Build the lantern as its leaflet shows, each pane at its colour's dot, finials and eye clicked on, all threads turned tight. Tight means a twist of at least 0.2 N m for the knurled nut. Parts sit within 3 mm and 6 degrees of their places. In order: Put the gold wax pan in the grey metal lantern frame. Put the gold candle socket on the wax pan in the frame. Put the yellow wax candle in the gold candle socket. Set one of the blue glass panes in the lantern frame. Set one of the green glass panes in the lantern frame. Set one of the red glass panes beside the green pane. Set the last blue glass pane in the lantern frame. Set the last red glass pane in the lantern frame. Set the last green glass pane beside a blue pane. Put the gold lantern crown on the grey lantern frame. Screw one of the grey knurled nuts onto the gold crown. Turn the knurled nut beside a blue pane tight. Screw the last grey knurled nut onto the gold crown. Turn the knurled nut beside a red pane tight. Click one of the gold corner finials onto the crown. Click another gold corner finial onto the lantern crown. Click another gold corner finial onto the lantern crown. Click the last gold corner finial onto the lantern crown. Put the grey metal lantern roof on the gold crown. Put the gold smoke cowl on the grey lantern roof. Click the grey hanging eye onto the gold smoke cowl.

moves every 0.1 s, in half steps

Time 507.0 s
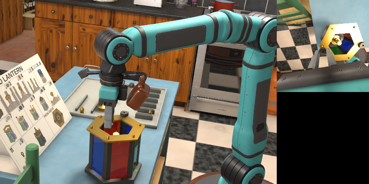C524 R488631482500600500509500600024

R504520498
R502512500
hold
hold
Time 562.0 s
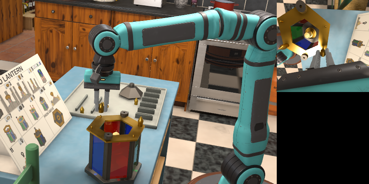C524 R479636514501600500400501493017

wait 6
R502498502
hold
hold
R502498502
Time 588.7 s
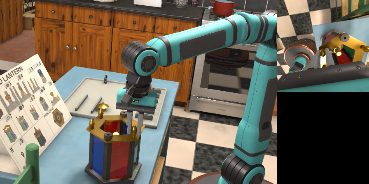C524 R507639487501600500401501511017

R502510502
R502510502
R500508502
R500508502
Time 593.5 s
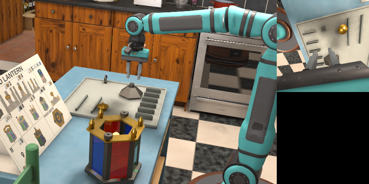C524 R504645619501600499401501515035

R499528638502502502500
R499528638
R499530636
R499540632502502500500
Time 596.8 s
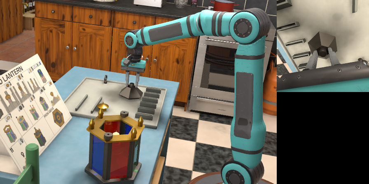C524 R504671658500600500401500517035

R502498500
R502498500500500500465
hold
hold
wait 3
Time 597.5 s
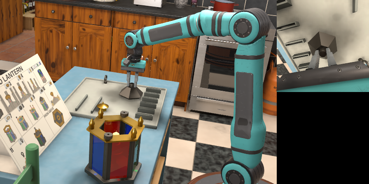C524 R504671658501600500401501517024

R502478498
R502456498
R501424496
R502402489
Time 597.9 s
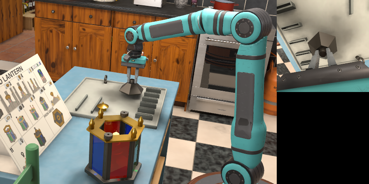C524 R504664657500600500401500517023

R500392464
R499394431500502502500
R495412397
R493430377
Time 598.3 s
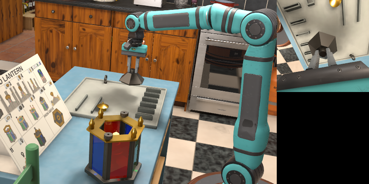C524 R503648646500600500402500518023

R493446365500502500500
R494454361
R493456359
R494458359498502500500
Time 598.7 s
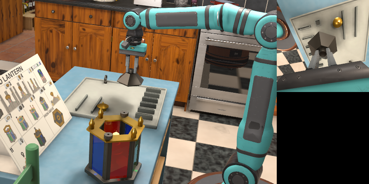C524 R501640623500600501402500518023

R494458357
R493458357498502500500
R493458357498504500500
R493458359
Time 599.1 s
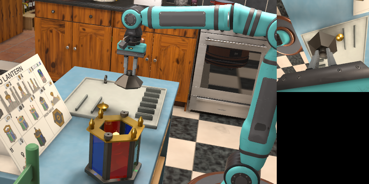C524 R500634599500600500402500520023

R492458359
R493458358498502500500
R493460358
R492460358498502500500
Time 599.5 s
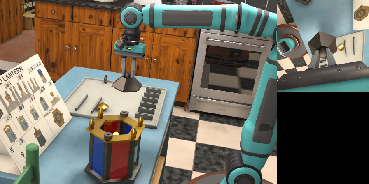C524 R498628576500600500402500521023

R492460359
R491458359498502500500
R491458359
R493458358498502500500
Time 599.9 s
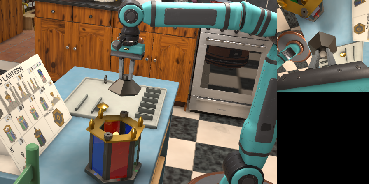C524 R497621552500600500403500522023

R492458358498502500500
R492460358
R491460358500502498500
R491460358
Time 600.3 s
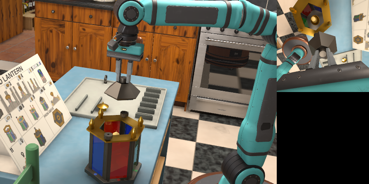C524 R495615529500600501403500524023

R493462358498504499500
R493474360
R494508378498502500500
R495546400
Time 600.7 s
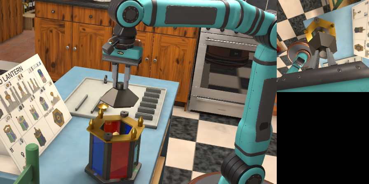C524 R494612506500600500403500525023

R497568439
R498570469
R500556492
R502540499
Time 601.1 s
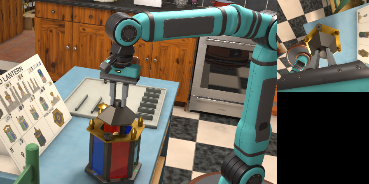C524 R493624500500600500403501525023

R501522502
R501510502
R501502502
hold
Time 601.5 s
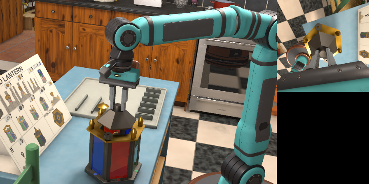C524 R493626501500600500403501525023

R502498501
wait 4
R501496504
hold
hold
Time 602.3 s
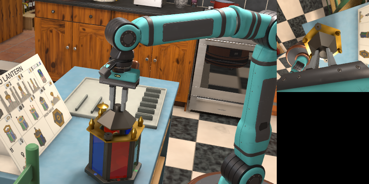C524 R493626501500600500403501525023

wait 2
R502498501
R502500501
R502504501
R502506501
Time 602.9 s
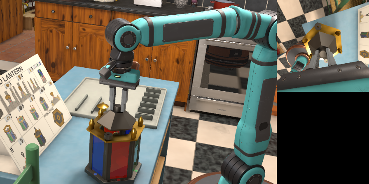C524 R493627501500600500403500525023

R502508501
R502508501
R502508499
R500506500
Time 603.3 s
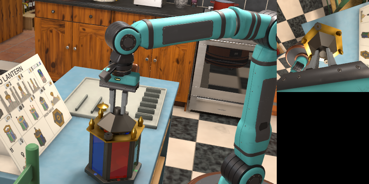C524 R493629501500600500403501525023

R501506502
R501508502
R502508501
R502508501
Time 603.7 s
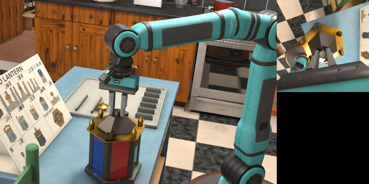C524 R493631501500600500403501525023

R502506501
hold
hold
R502500501500500500511
hold
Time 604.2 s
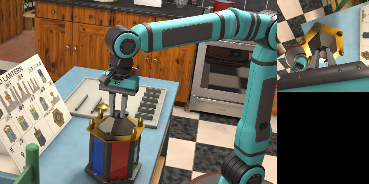C524 R493632501500600500403500525029

hold
hold
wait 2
R502480499
R502458501
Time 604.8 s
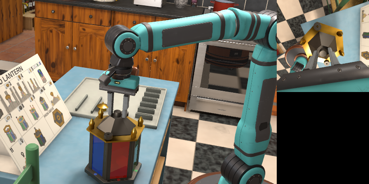C524 R493631501500600500403500525035

R501426502
R501412510500498500530
R493428545500486500500
R487460584500472500500
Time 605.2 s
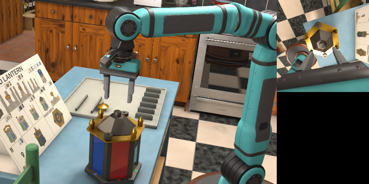C524 R492619505500600500402500521065

R480500616500462500500
R479528628500458500500
R479546632500456500500
R479552634500456502500
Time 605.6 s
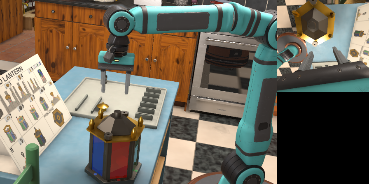C524 R489623525501600499400501497065

R478552634500454502500
R479554635502454502500
R478554634502454502500
R479554633502456500500
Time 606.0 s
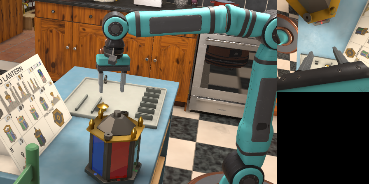C524 R485632548500600499404500471065

R478554633502456501500
R480554633502456501500
R479554634502456501500
R479554633502456501500
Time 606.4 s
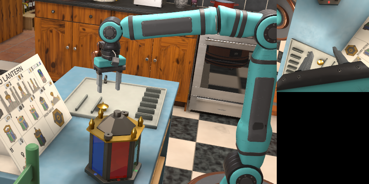C524 R481641570501600499415500448065

R479556633503456502500
R479554633503454502500
R480556633502454501500
R479558630502456501500
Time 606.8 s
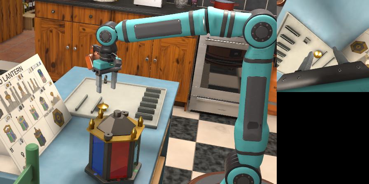C524 R477651592501600499432500427065

R479566626501458501500
R480574614501462502500
R486576587501470502500
R492570555501480502500
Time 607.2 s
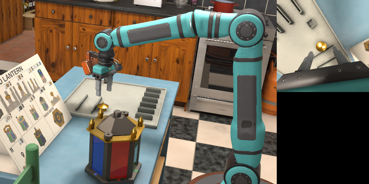C524 R474663610500600499448499415065

R498554527
R500538512
R502522503
R502512499
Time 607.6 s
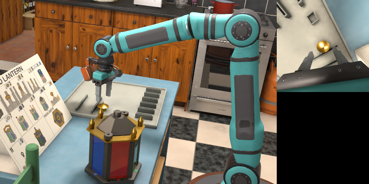C524 R473670612500600499450500413065

R502504499
hold
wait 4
R502498496
R501496495
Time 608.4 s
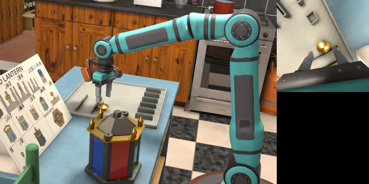C524 R473671612500600500450500413065

hold
hold
R502498499
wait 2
R502508499
R503520498
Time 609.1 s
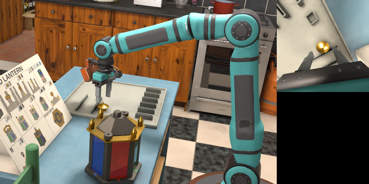C524 R473671612500600500450500413065

R503536498
R503546498
R502544499
R502536499
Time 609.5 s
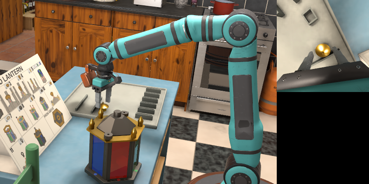C524 R473678612500600500450500413065

R502522499
R502510499
hold
hold
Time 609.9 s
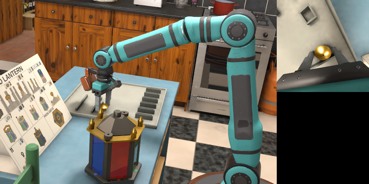C524 R473681612500600500450500413065

R502498499500500500460
R502498499500500500460
R502498499500500500460
R502498499500500500490
R502498499500500500490
R502498499500500500490
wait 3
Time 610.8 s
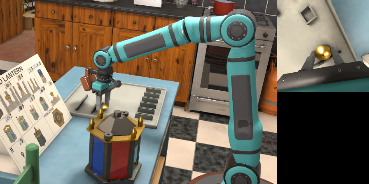C524 R473681612500600499450500413051

hold
R502480499
R502460496
R504432484
R508416466
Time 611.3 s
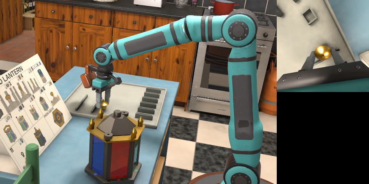C524 R473676611500600499450500413051

R513410437
R518414414500498500500
R520422394
R523432383500498500500
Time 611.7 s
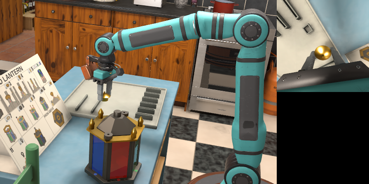C524 R476662599500600500451500413051

R524438379500498500500
R525440376
R525440376
R524442375497498499500
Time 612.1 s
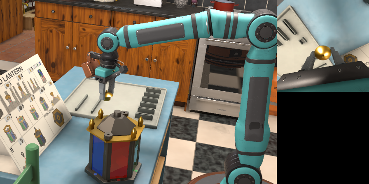C524 R479652578500600501452501412051

R525442375
R523442376497496499500
R524440376
R524440376
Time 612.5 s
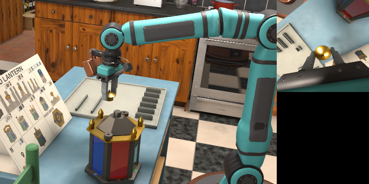C524 R483643558500600500453500412051

R525442376
R523442377500498500500
R523440377
R524442377
